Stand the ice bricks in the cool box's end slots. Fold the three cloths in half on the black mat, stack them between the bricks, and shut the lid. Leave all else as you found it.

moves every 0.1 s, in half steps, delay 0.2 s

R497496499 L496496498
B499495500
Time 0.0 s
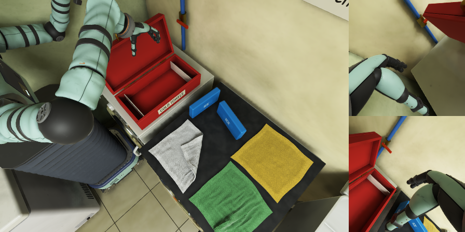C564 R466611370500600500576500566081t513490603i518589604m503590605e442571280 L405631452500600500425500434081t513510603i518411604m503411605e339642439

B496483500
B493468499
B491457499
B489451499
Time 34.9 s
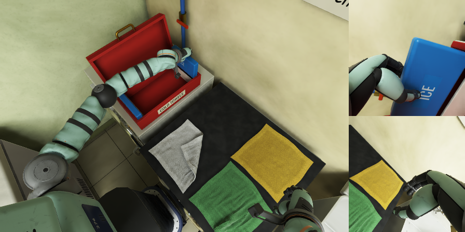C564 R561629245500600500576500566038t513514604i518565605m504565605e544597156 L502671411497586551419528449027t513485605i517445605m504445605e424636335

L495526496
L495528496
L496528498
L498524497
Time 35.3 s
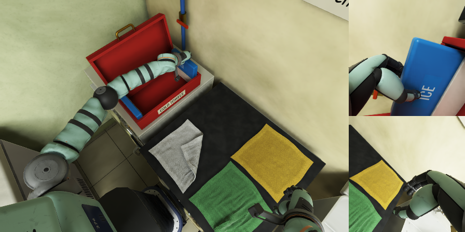C564 R561629245500600500576500566038t513514604i518565605m504565605e544597156 L502677411497586551419528449027t513485605i517445605m504445605e424639334

L498520494
L497512495
L495504496
hold
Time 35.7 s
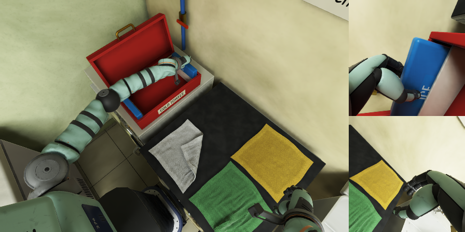C564 R561629246500600500576500566038t513514604i518565605m504565605e544597156 L502684412497586551419528449027t513485605i517445605m504445605e425642333

hold
L498498497500500500500
hold
hold
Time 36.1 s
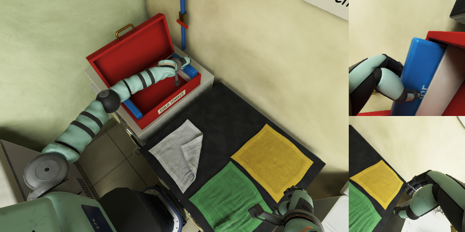C564 R561629245500600500576500566038t513514604i518565605m504565605e544597156 L501684411497586552419528449027t513484605i517445605m504445605e425642333

L499500498t501479495i500511497m500506498
Lt500493499i500504499m500502499
Lt500501500i500499500m500499500
Lt500501500i500498500m500498500
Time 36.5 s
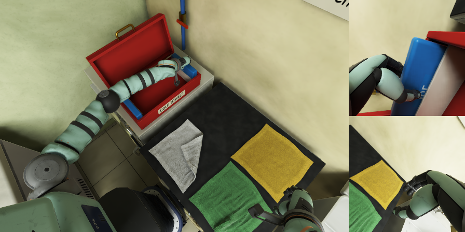C564 R561629245500600500576500566038t513514604i518565605m504565605e544597156 L501684411497585552419529449027t513485605i517445605m504445605e425642333

Lt500501500i500497500m500497500
L498500497t500501500i500497500m500497500
Lt500504499i500493500m500493500
Lt500502500i501491501m500493500
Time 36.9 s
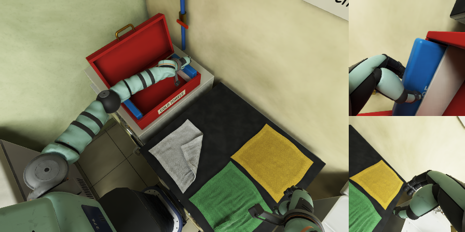C564 R561629245500600500576500566038t513514604i518565605m504565605e544597156 L501684412497586552419528449032t513488605i516443605m504442605e426642333

Lt500500499i502491501
Lt500497500i501496500
L498494497i501500500
L498488497t500497500i500502500
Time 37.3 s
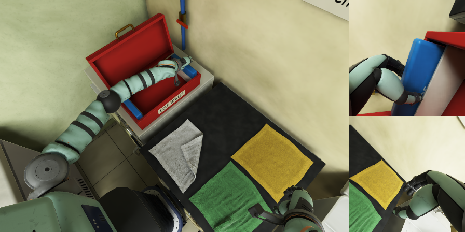C564 R561629245500600500576500566038t513514604i518565605m504565605e544597156 L501685412497586552419528449042t513489604i518434606m504435605e425642333

L497482495
L499470491t499497500
L501458484t499496500
L507450471498502501500
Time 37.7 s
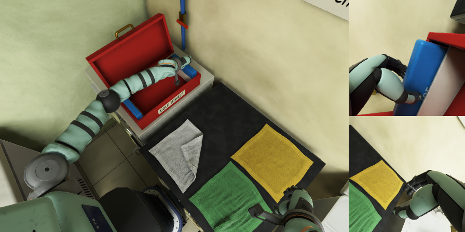C564 R561629245500600500576500566038t513514604i518565605m504565605e544597156 L501682411497586552419528449040t513488604i518435605m504435605e424641334

L509448460498506501500e482474510
L508458451497514502500t501500500
L504470446493520505500t500501500
L500486444490526507500
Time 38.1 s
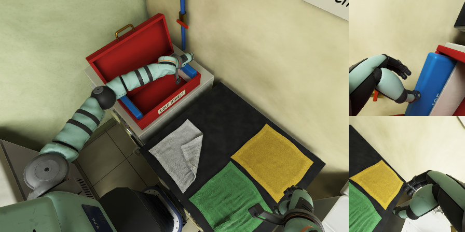C564 R561629245500600500576500566038t513514604i518565605m504565605e544597156 L504672405498586551417527451037t512485604i518436605m504435605e419636336

L497496446488530508500t500501500
L497502449488532508500
L497502449488532508500
L495502447488532508500
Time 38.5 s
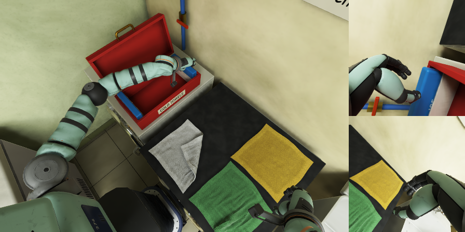C564 R561629245500600500576500566038t513514604i518565605m504565605e544597156 L504670393503589545407520468038t513486604i518436605m504435605e412634338

L495502447488534508500
L497502446488534508500
L498502448488532508500
L497502449490532510500
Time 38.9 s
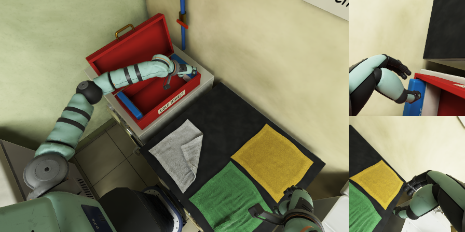C564 R561629245500600500576500566038t513514604i518565605m504565605e544597156 L504672381508593537401512490038t513486604i518436605m504435605e409634338

L498502448490534510500
L498504448488532508500
L497504449488532508500
L497502449488532508500
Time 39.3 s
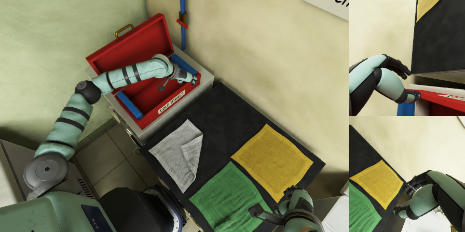C564 R561629245500600500576500566038t513514604i518565605m504565605e544597156 L504673370509596527401505514038t513486604i518436605m504435605e408634338

L498502448488532508500
L498502448490532510500
L498502448491532508500
L498502448488532508500
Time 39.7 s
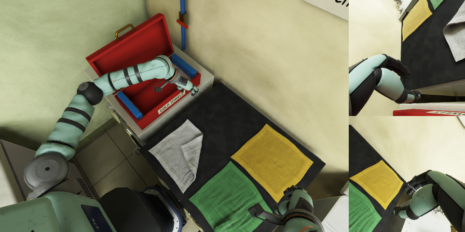C564 R561629245500600500576500566038t513514604i518565605m504565605e544597156 L503674359508598517407501537038t513486604i518436605m504435605e411635338

L497502449488532508500
L498502448490532510500
L498504448490532510500
L497502453490528507500
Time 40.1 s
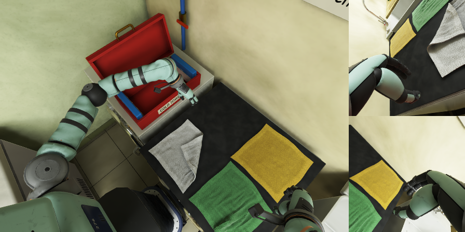C564 R561629245500600500576500566038t513514604i518565605m504565605e544597156 L503675347506600508419500559038t513486604i518436605m504435605e415637337

L498500462492524506500
L498500472495518506500
L498500482498510504500
L498498489498504501500
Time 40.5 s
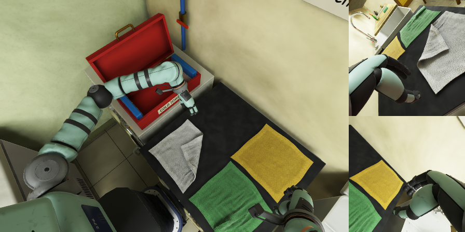C564 R561629245500600500576500566038t513514604i518565605m504565605e544597156 L503676338501600501433500574038t513486604i518436605m504435605e420637335

hold
hold
hold
hold
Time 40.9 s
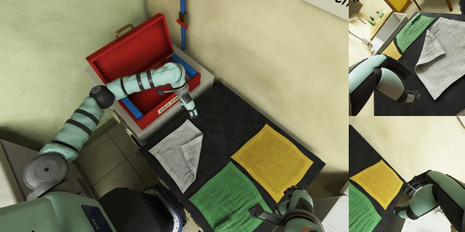C564 R561629245500600500576500566038t513514604i518565605m504565605e544597156 L503677336500600500435500576038t513486604i518436605m504435605e420638335

hold
L498498501
hold
L497498499
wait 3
R495498503501500502500
R489500512505500504500
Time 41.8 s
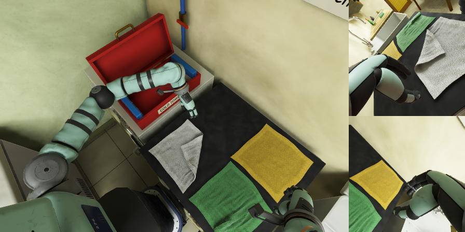C564 R561629245500600500576500566038t513514604i518565605m504565605e544597156 L503677336500600500435500576038t513486604i518436605m504435605e420638335

R480504524510500510500
R468510539514502517500e507504524
R459512553519502524500e508500529 Le506494501
R445514562523502533500e509506535
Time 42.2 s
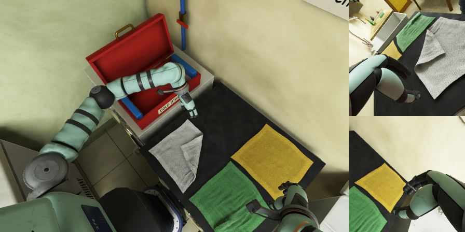C564 R557631251492599507576502565038t513514604i518565605m504565605e545598159 L503677336500600500435500576038t513486604i518436605m504435605e420638335

R432514571525506541500e511510541
R419514580528508551500e511512548
R406510586530510562500e509510552
R397504587528516573500e508512558
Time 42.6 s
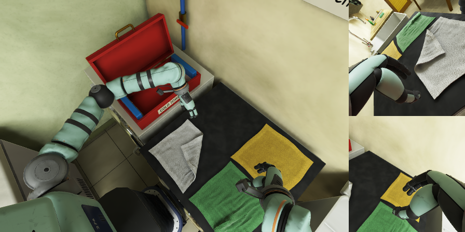C564 R542634267464590525576513563038t513514604i518565605m504565605e547599167 L503677336500600500435500576038t513486604i518436605m504435605e420637336

R390496587525520582500e507518563
R386490588521524595500e505520567
R387486587515528606500e502524574 Le506500498
R394478582506532615500e497526577
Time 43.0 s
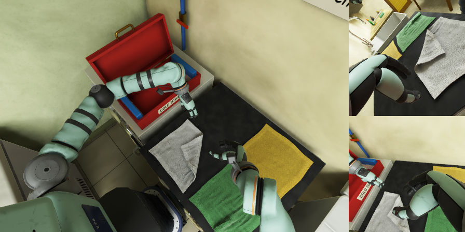C564 R517633288425548547566547558038t513514604i518565605m504565605e548602180 L503677336500600500435500576038t513486604i518436605m504435605e420637336

R403480578497534623500e493528578
R417482576490536630500e488532578
R433490572481540634500
R447504568476540638500
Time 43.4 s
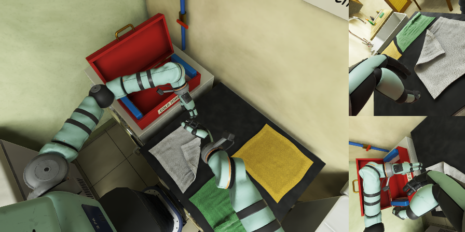C564 R497627307429477567515588545038t513514604i518565605m504565605e546606197 L503677337500600500435500576038t513486604i518436605m504435605e420636336

R459520564471540638500e472544580
R472542558465544643500e465538577
R484558547458546638500e463534569
R495568532452546618500e469524550
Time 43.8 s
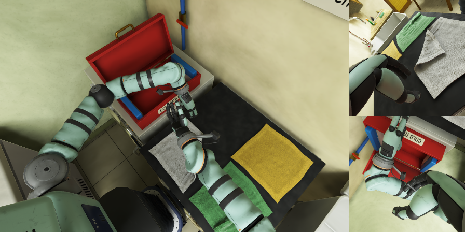C564 R490631323497453588436569534038t513514604i518565605m504565605e540614214 L503677337500600500435500576038t513486604i518436605m504435605e420637336

R502568513450540593500e476514536
R500566500448534577500e483508524
R492564491447530571500e483504521
R481564484446528566500e484502519
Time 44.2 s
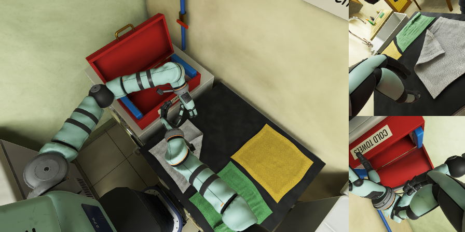C564 R491648328544505590412523542038t513514604i518565605m504565605e534618223 L503677337500600500435500576038t513486604i518436605m504435605e420637336

R470562474447526561500e485502517
R462558466447526558500e485500517
R456552460448524555500e487500513
R453542457450522551500e486502515
